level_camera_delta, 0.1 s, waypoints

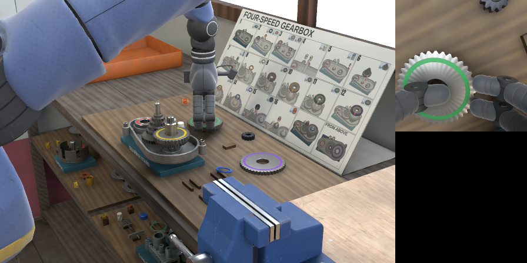R 5 561 1321, 0 100 0, -2 0 -100, 23, tips 0 -24 160, 15 21 161, -15 21 161. Base. Camera 597, -1 40 92, 100 2 0

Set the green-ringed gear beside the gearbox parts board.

R500500500500500501485t500502498i500498499m500498499 B500500500
